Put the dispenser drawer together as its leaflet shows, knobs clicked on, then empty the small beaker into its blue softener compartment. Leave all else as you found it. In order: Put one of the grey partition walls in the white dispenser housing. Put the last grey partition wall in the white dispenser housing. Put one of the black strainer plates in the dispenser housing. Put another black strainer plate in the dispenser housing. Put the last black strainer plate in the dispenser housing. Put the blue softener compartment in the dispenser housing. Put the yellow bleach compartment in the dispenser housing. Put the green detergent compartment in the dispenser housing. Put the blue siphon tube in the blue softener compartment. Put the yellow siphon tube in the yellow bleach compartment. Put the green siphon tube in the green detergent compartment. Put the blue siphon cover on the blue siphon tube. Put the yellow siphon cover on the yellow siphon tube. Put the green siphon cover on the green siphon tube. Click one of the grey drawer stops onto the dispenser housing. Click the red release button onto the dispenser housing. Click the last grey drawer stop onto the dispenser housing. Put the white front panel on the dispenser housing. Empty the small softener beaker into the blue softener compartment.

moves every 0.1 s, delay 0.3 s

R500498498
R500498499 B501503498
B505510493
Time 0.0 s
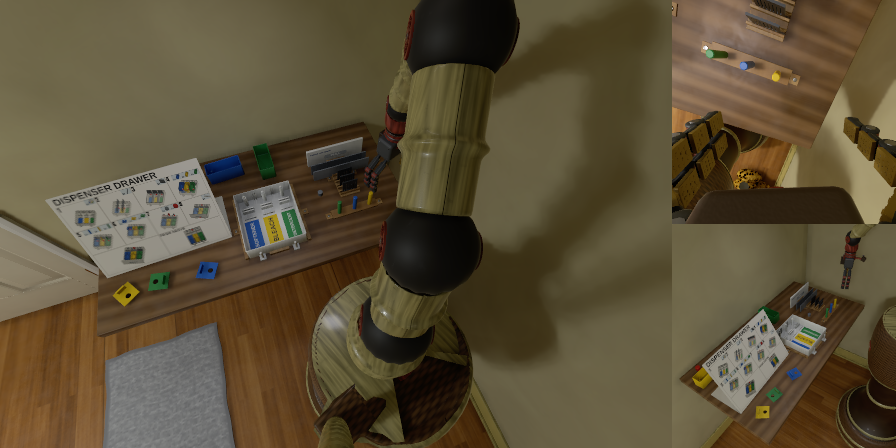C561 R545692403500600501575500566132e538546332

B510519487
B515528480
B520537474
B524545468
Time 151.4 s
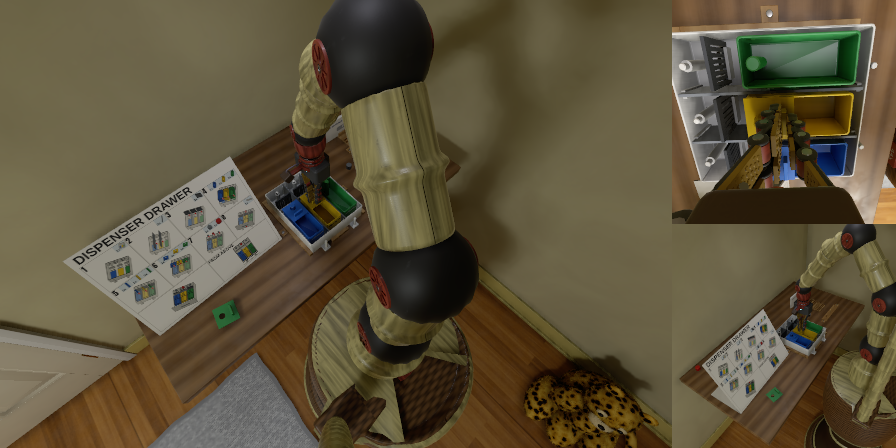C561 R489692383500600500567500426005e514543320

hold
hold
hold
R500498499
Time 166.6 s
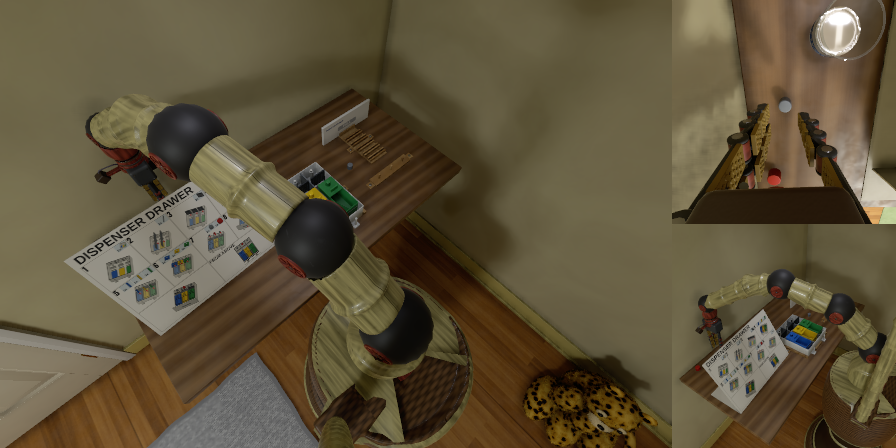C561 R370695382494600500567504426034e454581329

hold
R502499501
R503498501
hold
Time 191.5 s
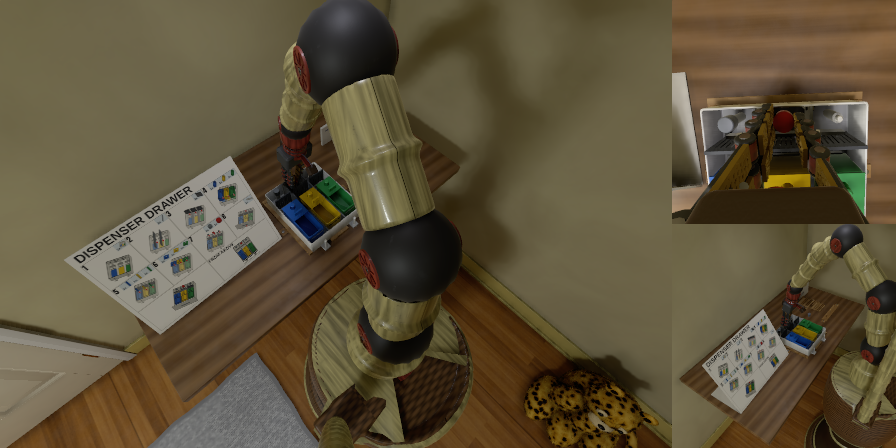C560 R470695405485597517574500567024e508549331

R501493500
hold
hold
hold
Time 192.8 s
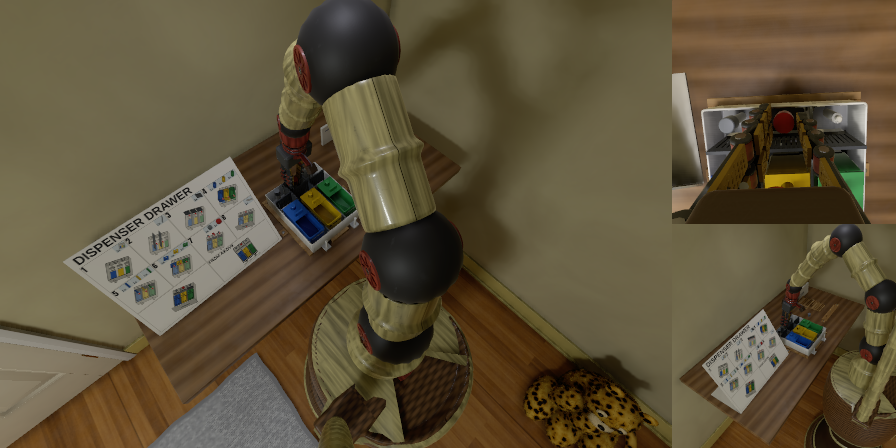C561 R471694403486598516575500567033e509549329

R507480502
R514483506499500499500
R525488514497499498500
R536492521496499497500
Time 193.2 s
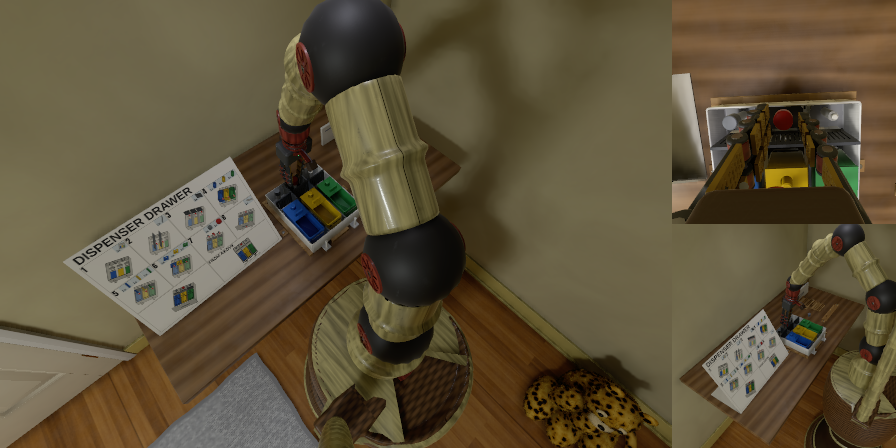C561 R471690404486598515574500567035e510547327

R547496528495500496500
R555500531495500495500
R557508532495500494500
R555516531495500494500
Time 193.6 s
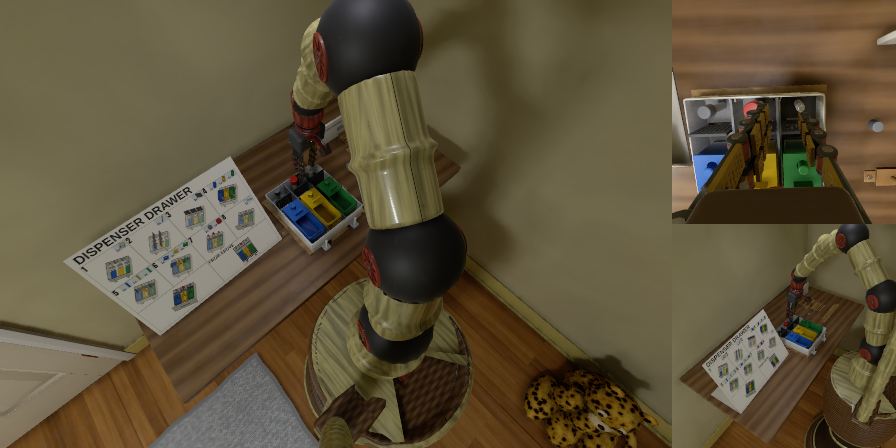C561 R483686411489599511574501567035e514546329

R547520527496500495500
R538519521497500496500
R527512514499500496500
R517507508500500497500
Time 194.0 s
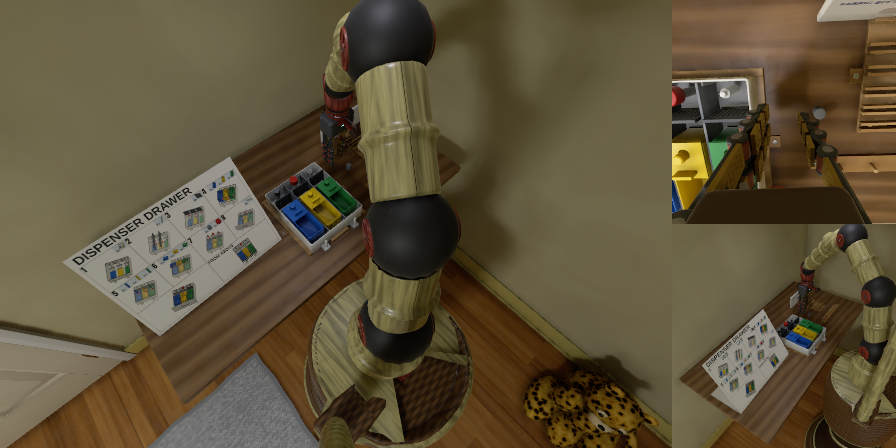C561 R506691424496600503574501567035e521553341

R508502503
hold
hold
hold
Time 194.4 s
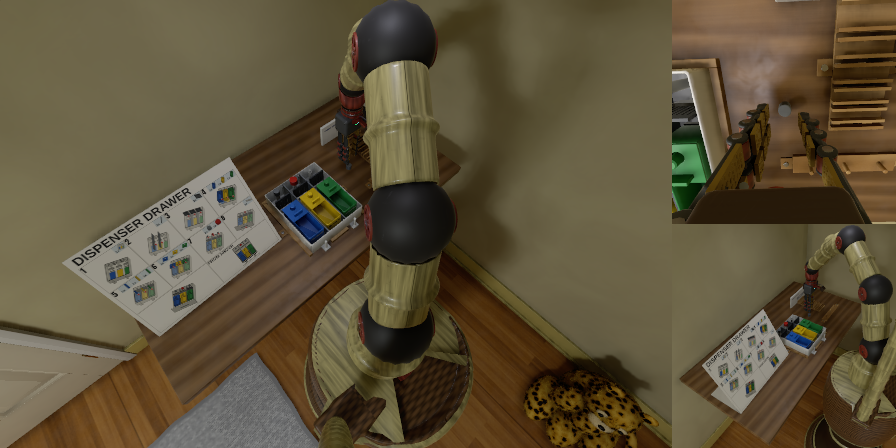C561 R516696430500600500574500567035e524559349

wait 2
R499498499
hold
R499498498
hold
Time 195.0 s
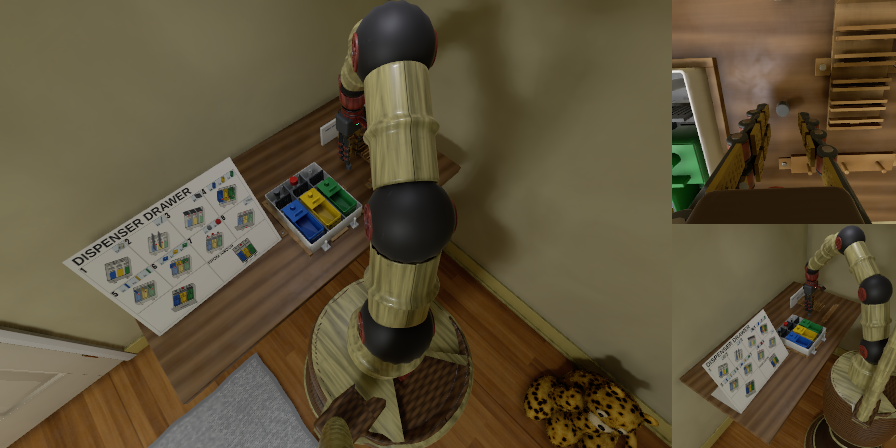C561 R516696430500600500574500567035e524559350

hold
R500504499
R500510499
R500517498
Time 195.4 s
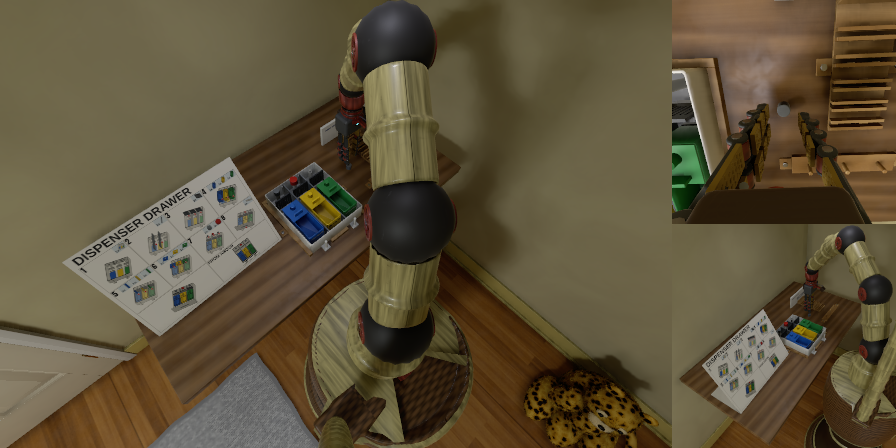C561 R516696430500600500574500567035e524559350

R500519498
R500517498
R500511499500500500465
R500506499
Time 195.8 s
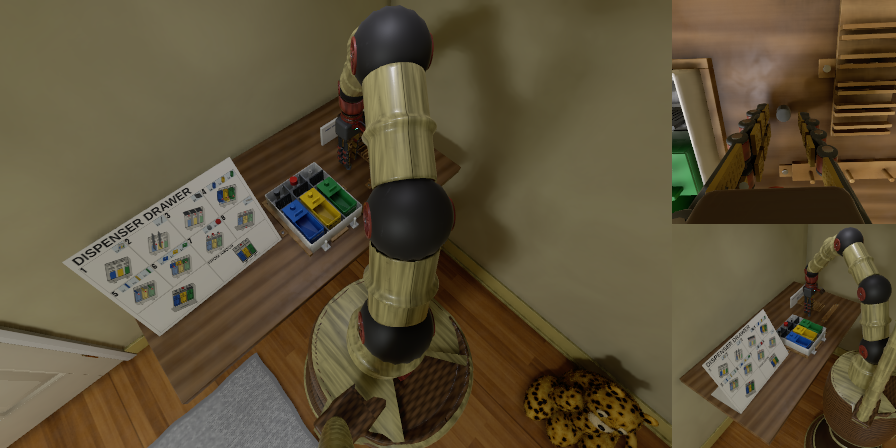C561 R516702430500600500574500567035e524562352

R500503498
hold
hold
hold
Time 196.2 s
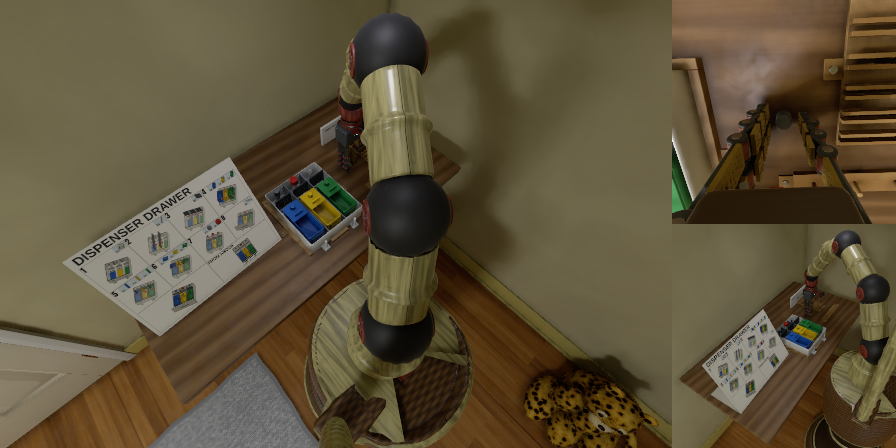C561 R516707430500600500574500567035e524565354

hold
hold
hold
hold
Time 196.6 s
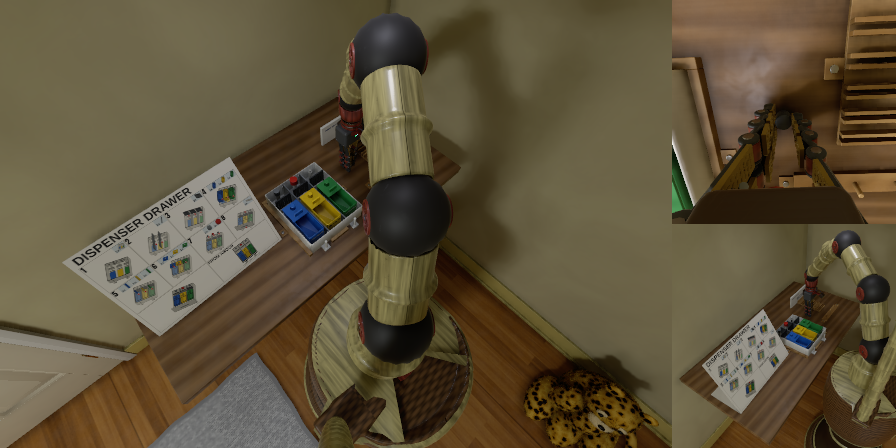C561 R516707430500600500574500567018e524565354

R499490498
R497481497501500500500
R490473494502500501500
R481470488503500503500
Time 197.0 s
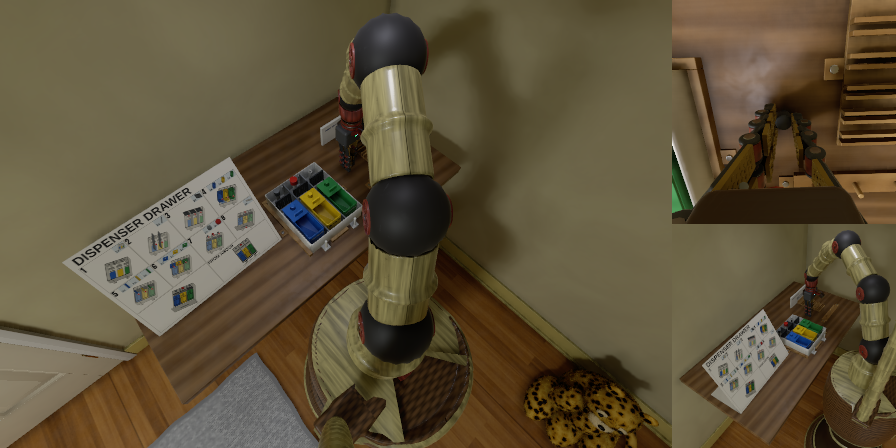C561 R516707430500600500574500567017e524565354

R470466483504500504500
R461464479505500505500
R455471476506500506500
R454481475506500507500
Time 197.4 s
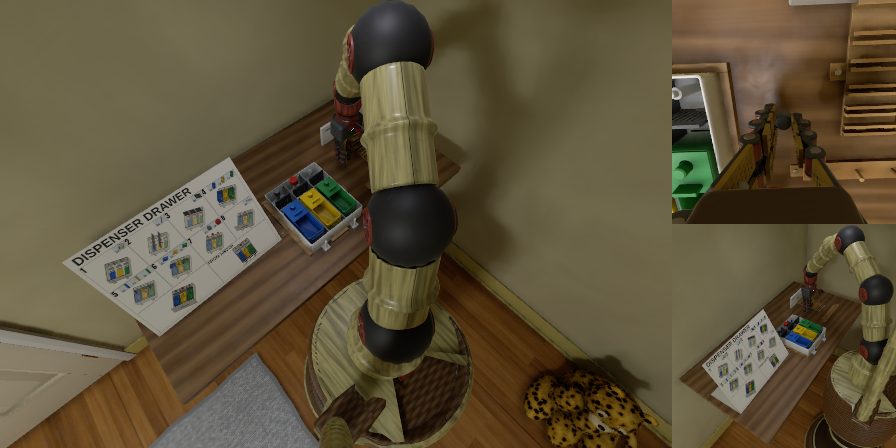C561 R510696427497600504574499567017e523559348

R459491478506500507500
R468497483505500506500
R480502489
R490503494501500502500
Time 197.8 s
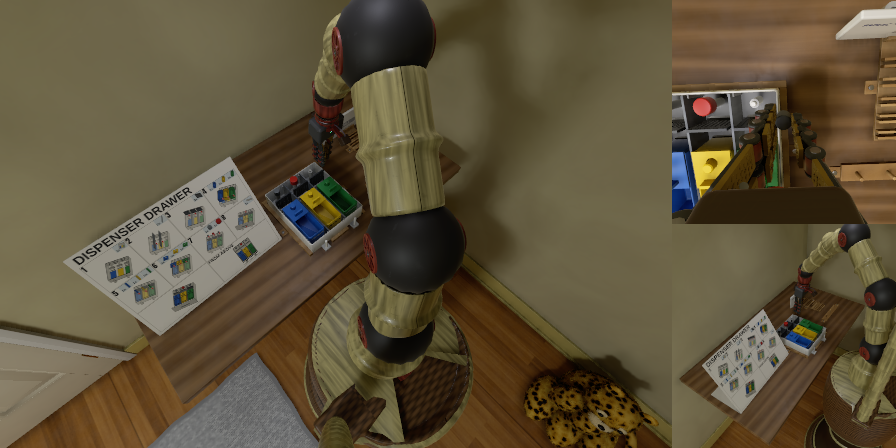C561 R492686418489599513574499567017e519549334

R496503497
hold
hold
hold
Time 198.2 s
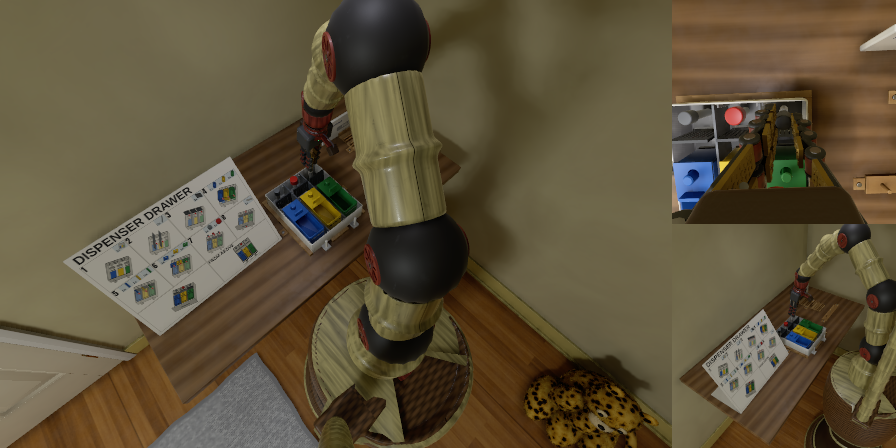C561 R484687414485597517574500567017e516547330

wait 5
R500505499
R501512499
R501512499
R501506499
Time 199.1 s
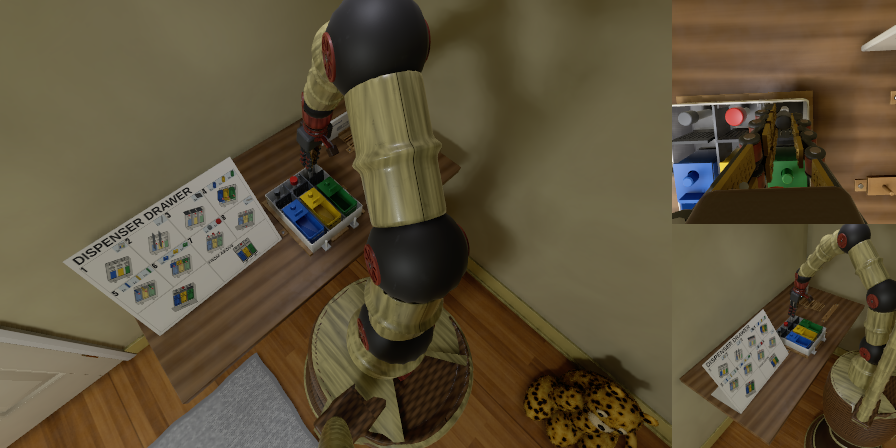C561 R484687414485597517574500567017e516547330

R500502499
R500501498
R499500499
R499501500
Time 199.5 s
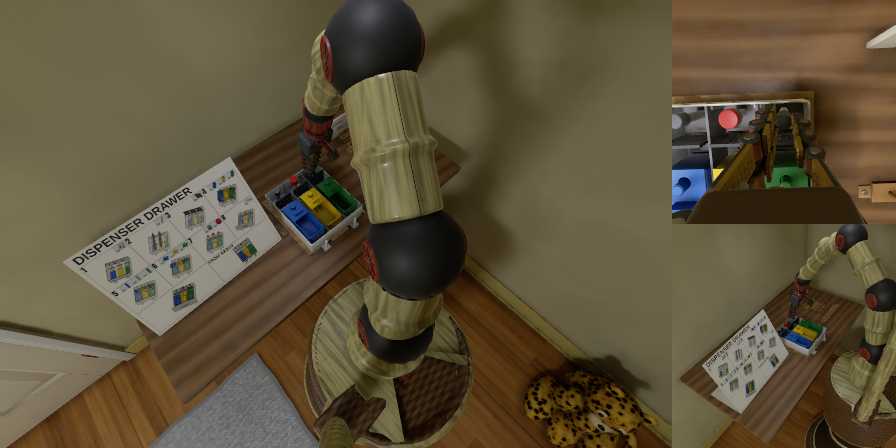C561 R484692414485597517574500567017e516549332

R498501501
hold
R499499501
R498499501
